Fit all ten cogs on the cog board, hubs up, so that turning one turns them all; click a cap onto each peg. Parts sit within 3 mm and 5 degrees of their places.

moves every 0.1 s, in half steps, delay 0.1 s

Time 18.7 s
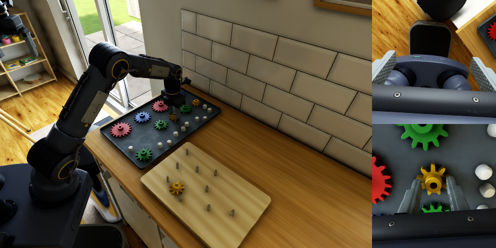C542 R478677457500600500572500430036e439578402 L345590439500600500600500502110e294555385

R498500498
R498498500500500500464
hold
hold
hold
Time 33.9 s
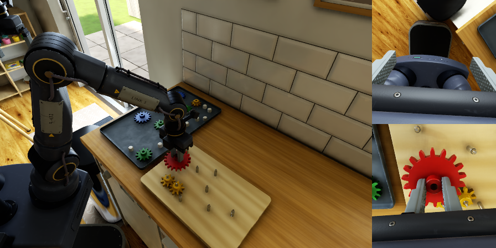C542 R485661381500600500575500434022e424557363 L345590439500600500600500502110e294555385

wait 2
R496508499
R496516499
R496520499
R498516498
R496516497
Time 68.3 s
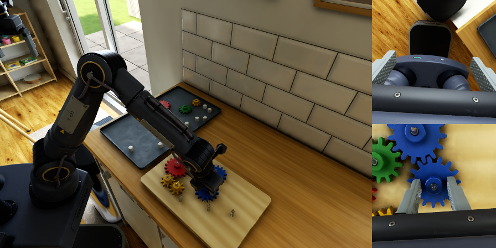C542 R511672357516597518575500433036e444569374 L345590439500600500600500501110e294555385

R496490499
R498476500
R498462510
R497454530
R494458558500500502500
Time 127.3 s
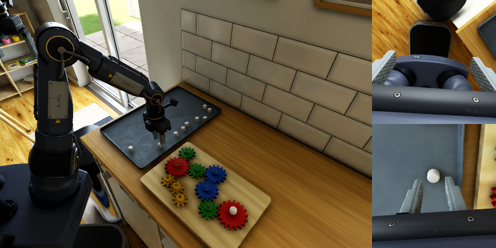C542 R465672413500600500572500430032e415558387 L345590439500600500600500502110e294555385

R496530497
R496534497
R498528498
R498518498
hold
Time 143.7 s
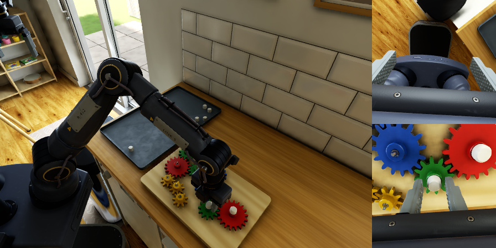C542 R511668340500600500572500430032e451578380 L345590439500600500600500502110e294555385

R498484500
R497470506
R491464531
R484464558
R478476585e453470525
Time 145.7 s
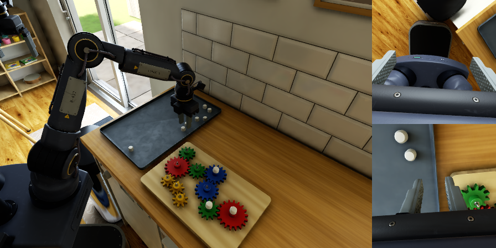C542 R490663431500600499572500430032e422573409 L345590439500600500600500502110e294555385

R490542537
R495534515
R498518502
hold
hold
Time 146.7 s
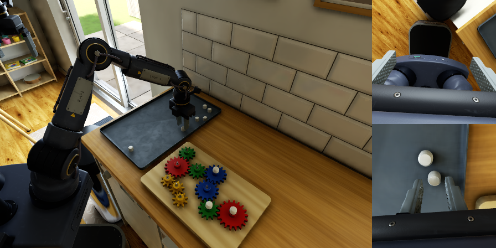C542 R488676438500600500572500431032e424578414 L345590439500600500600500502110e294555385

R498516498
R498506498
hold
hold
R498498498500500500468
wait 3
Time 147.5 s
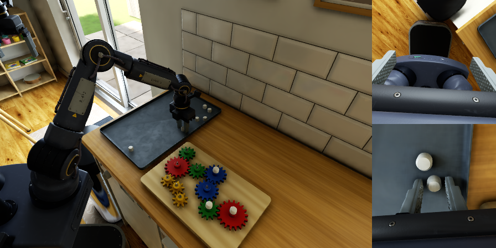C542 R488679437500600500572500431032e425580416 L345590439500600500600500502110e294555385

hold
hold
R498494498
R498484498
R498470498
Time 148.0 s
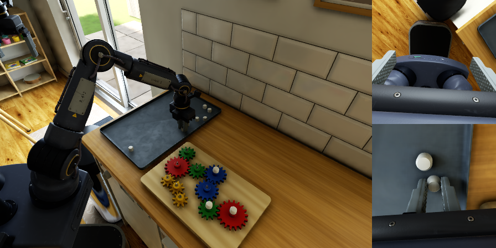C542 R488679437500600500572500431020e425580416 L345590439500600500600500502110e294555385

R499454494
R500444488
R501450484
R503466480e495488491
R502482486
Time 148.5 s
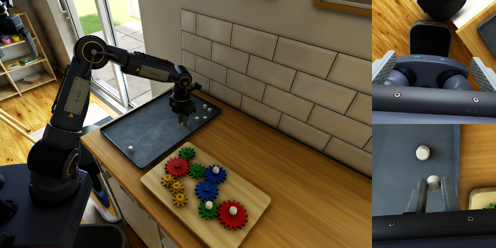C542 R489668435500600500572500431020e423574411 L345590439500600500600500502110e294555385

hold
hold
hold
R499478492
R501458480
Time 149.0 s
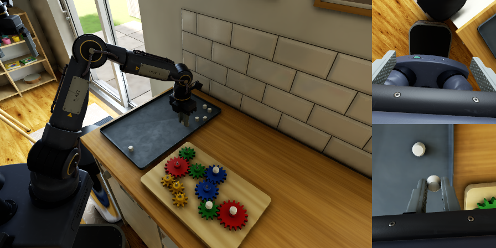C542 R489665434500600500572500431020e422573410 L345590440500600500600500502110e294555385

R510450453
R516454426
R522466404
R524480392
R527490387500502500500e519488461
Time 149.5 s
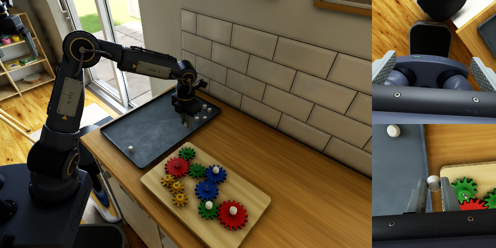C542 R494656414500600500572500431020e424566398 L345590439500600500600500501110e294555385

R527494387
R527498389
R527498389
R525498387
R525498387
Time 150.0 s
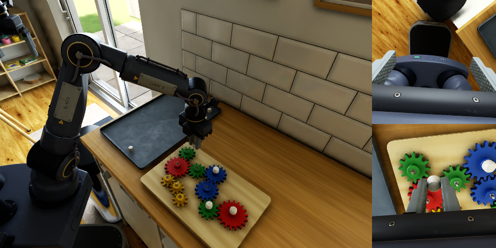C542 R502655385500600501572501430020e431565388 L345590439500600500600500502110e294555385

R525498387e537516486
R527500389
R524504403498500500500
R517512422
R510520453
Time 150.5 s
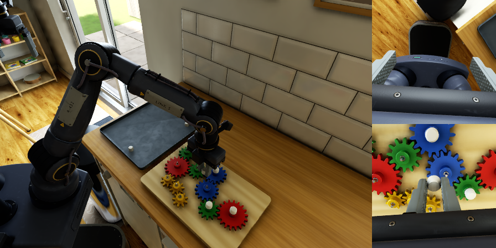C542 R508656361499600500572500430020e439568385 L345590439500600500600500502110e294555385

R504524478
R499516494
hold
hold
hold
R500512500
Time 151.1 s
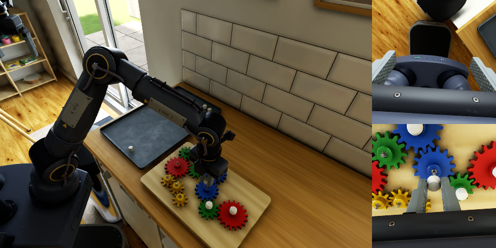C542 R510660356500600500572500430020e443571384 L345590439500600500600500502110e294555385

R502526502
R500528500
R498520498
R498518498
R498516498
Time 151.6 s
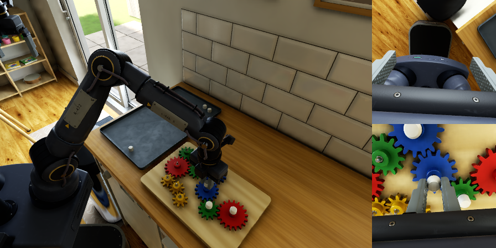C542 R510666357500600500572500430020e446574386 L345590439500600500600500501110e294555385

R498516500
R498516500
hold
R498508500
hold
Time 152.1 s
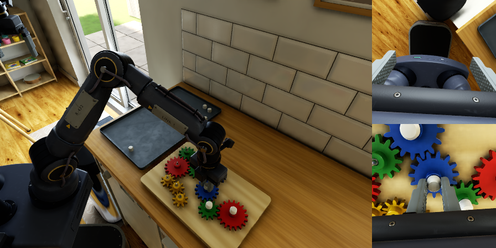C542 R510669356500600500572500430020e447575386 L345590439500600500600500502110e294555385

hold
R498502500
R498496500
R498494500
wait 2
R498494500502500498515
R498494500502500498512
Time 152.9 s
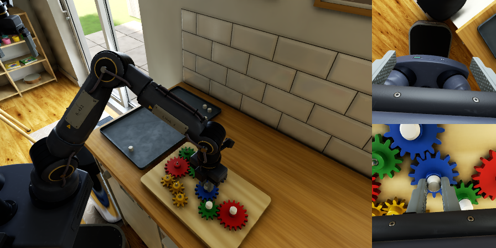C542 R510669356500600500572500430020e446575386 L345590439500600500600500501110e294555385

hold
hold
hold
hold
R498492498
R498478500
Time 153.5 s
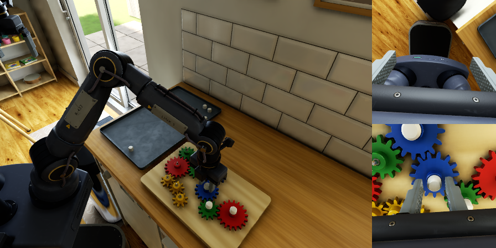C542 R510668357500600501572500430032e446574385 L345590439500600500600500502110e294555385

R496466513
R489462539e474484512
R485468566
R482482586
R480492598
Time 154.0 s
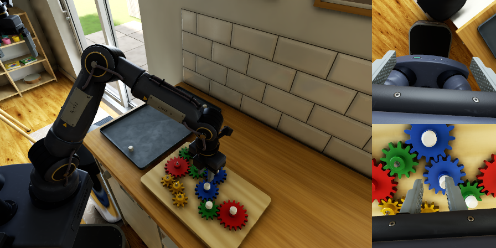C542 R509661364501600500572500430032e440570387 L345590439500600500600500502110e294555385

R477496600
R477498600
R479498600e478504537
R479498600
R479498604
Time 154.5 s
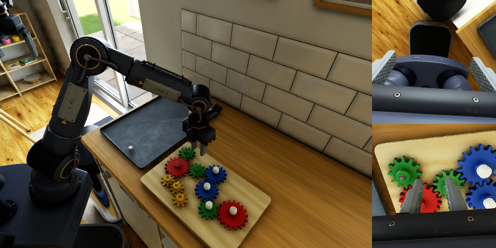C542 R503660394500600500572500430032e431568396 L345590439500600500600500501110e294555385

R478498598
R477500600
R480500598
R479498600e486524548
R479504600
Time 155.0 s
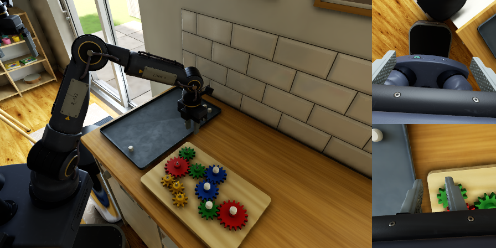C542 R498660418500600500572500430032e427571403 L345590439500600500600500502110e294555385

R479512600500500500500
R482526586
R485538568
R489542545
R494536521
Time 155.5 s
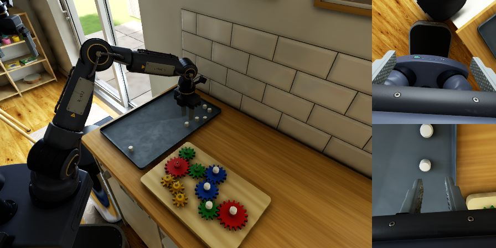C542 R493667444500600499572499430032e425581417 L345590439500600500600500502110e294555385

R497524506
hold
hold
R498498498
R498498498
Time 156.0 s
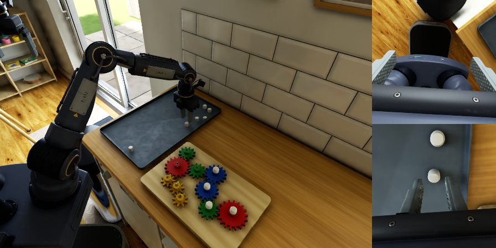C542 R493671446500600500572500430032e426582418 L345590439500600500600500501110e294555385

R498508498
R497522495
R497534495
R496532497
R498524500
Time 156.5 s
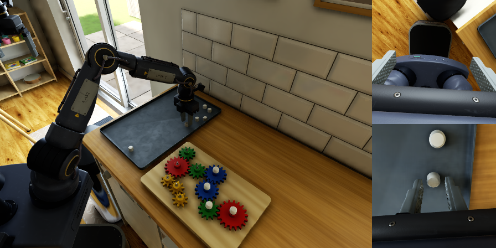C542 R493678445500600500572500430032e427585419 L345590439500600500600500502110e294555385

R498512500
hold
hold
R498498498500500500468
hold
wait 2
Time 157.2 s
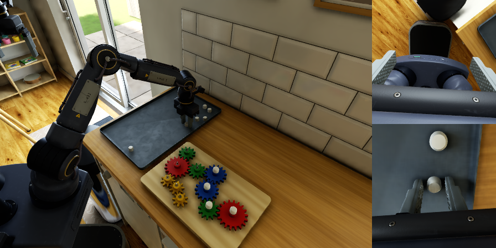C542 R493680445500600500572500430027e427586420 L345590439500600500600500502110e294555385

hold
hold
R498496498
R498484498e496498501
R499468496e492492499
R497452493
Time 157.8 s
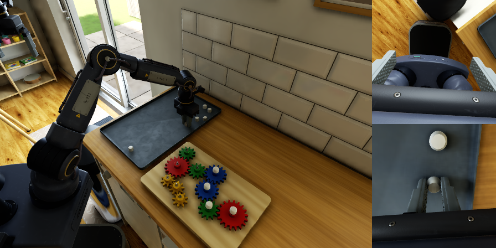C542 R493679445500600500572500430019e427585420 L345590439500600500600500502110e294555385

R498444489
R501450482
R501466480
R500482486
hold
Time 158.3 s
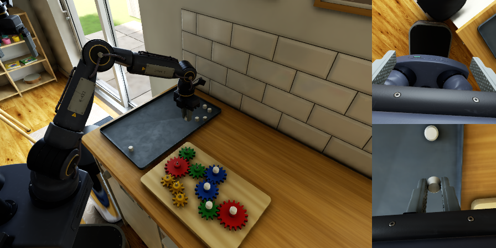C542 R493667442500600500572500430019e425579415 L345590439500600500600500502110e294555385

hold
hold
R499478492
R499458480
R504450454
R508456428
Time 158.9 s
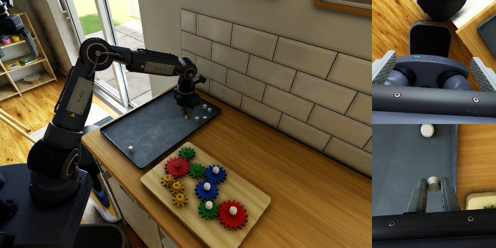C542 R493661439500600500572500430019e424575411 L345590439500600500600500502110e294555385

R511464409e501468458
R511478396
R512488391
R514494389
R514498389
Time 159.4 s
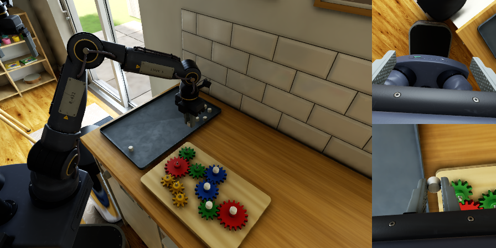C542 R497655414500600500572500430019e426567398 L345590439500600500600500502110e294555385

R515498387e516488462
R514498391e515492468
R512500392e517496468
R510504402
R507510420
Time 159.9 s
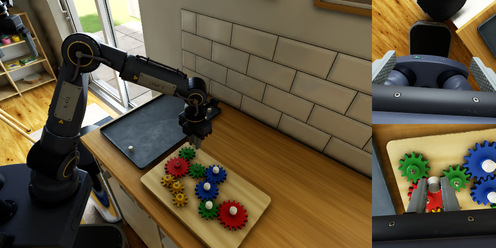C542 R501656385500600500572500430019e430565388 L345590439500600500600500502110e294555385

R503520456
R501524482
R499516496
R498504498500500500500
hold
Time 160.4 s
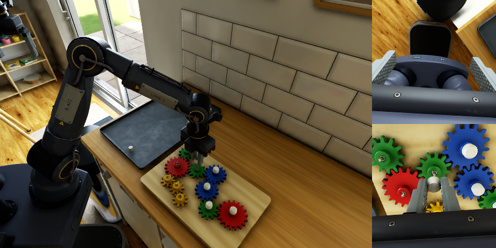C542 R502660377500600500572500430019e433566388 L345590440500600500600500502110e294555385

hold
R500512498
R500526498
R500530498
R498522500
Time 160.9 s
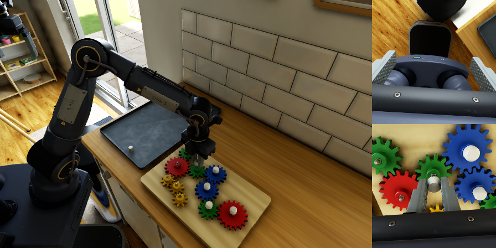C542 R503665377500600500572500430019e435568390 L345590439500600500600500502110e294555385

R496518497
R496516497
R498516498
R498514500
R498510498
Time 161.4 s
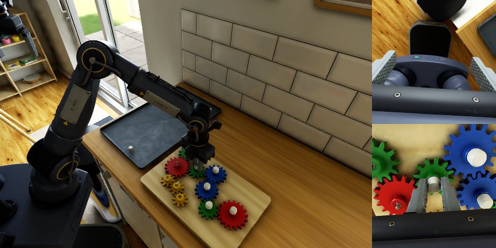C542 R503669377500600500572500430019e437570391 L345590439500600500600500502110e294555385

hold
hold
hold
R498502498
R498496498
R498494498
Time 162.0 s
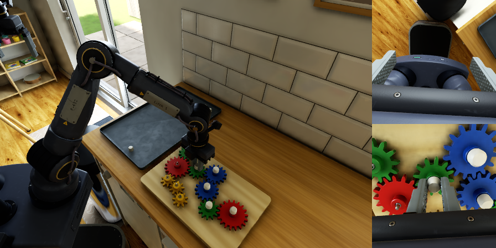C542 R503669377500600500572500430019e437570391 L345590439500600500600500502110e294555385

hold
hold
R498494498500500500515
R498494498500500500512
hold
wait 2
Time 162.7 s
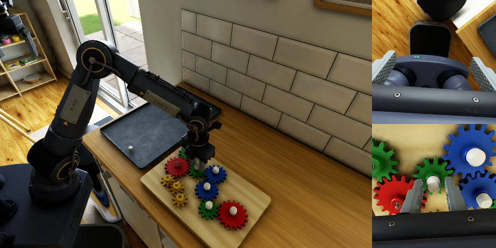C542 R503668377500600500572500430031e437570391 L345590439500600500600500502110e294555385

hold
R498492500
R498478500
R498466514
R498462536e482492509
R500468563
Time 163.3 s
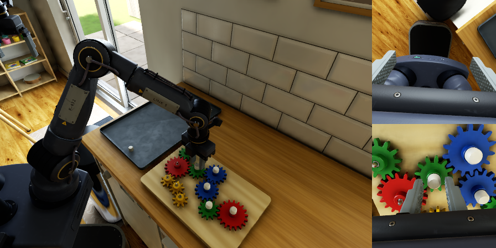C542 R503665378500600500572500430031e435568390 L345590439500600500600500502110e294555385

R502482585
R502492596
R500496599
R500498599e494524546
R500498599e496528548
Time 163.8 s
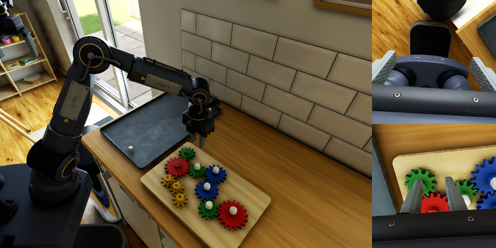C542 R503660403500600499572500430031e431571400 L345590439500600500600500502110e294555385

R501498602e498530546
R502498600e503532543
R502500600e505536541
R502500600e507542542
R502504600e509548542
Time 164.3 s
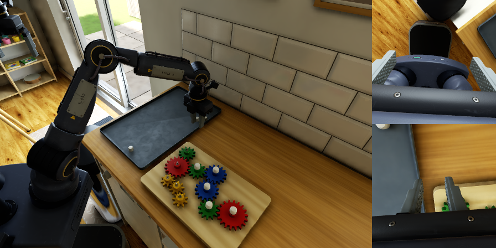C542 R504660430500600499572500430031e432580412 L345590439500600500600500502110e294555385

R500512597e514552541
R500526587e516556537
R499540565e515552529
R499544542e513542522
R501534520e508526513
